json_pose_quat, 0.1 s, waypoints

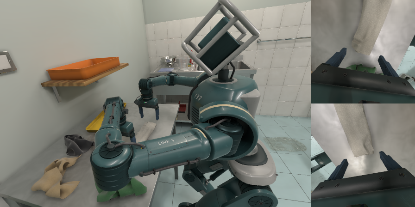R 404 -114 885, 1 1 -100, 99 -15 1, 95. L 444 148 887, 0 0 -100, -99 15 0, 95. Base. Camera 121 606 1330, 28 -86 -42, -96 -26 -10
{"right": {"position": [0.404, -0.114, 0.885], "rotation": [0.001, 0.759, 0.652, 0.005], "gripper": 0.095}, "left": {"position": [0.444, 0.148, 0.887], "rotation": [0.001, 0.653, -0.757, 0.000], "gripper": 0.095}, "base": [0.000, 0.000, 0.000]}

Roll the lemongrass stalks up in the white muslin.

{"right": {"position": [0.405, -0.111, 0.854], "rotation": [0.002, 0.760, 0.649, 0.006]}, "left": {"position": [0.446, 0.149, 0.855], "rotation": [0.003, 0.654, -0.756, 0.006]}}
